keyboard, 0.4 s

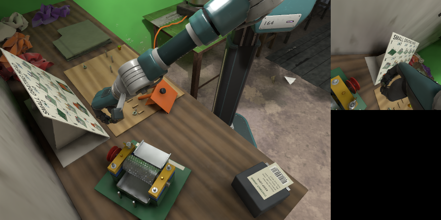R -186 580 447, 0 100 5, -98 -1 21, 6, tips 15 34 124, 23 53 125, 7 58 125, -10 43 56, -22 42 51. Base. Camera 1556, -1 77 64, 100 2 0

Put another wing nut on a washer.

> d12 f14 s104 i1 q19 x6
